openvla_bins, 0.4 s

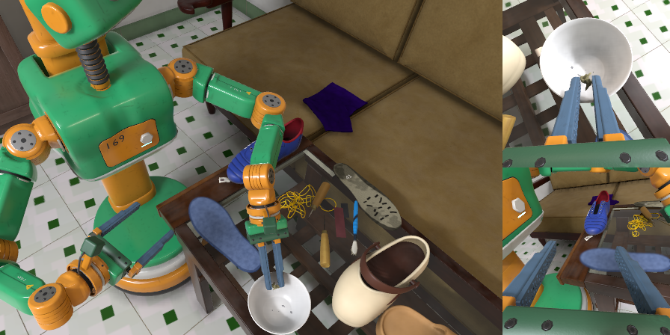R -202 110 752, 48 -47 74, 79 60 -13, 80. L 49 241 790, 15 98 17, -97 17 -16, 15. Camera 1273, 1 -64 -77

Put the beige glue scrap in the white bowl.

128 128 128 128 128 128 255 132 162 133 127 127 129 109
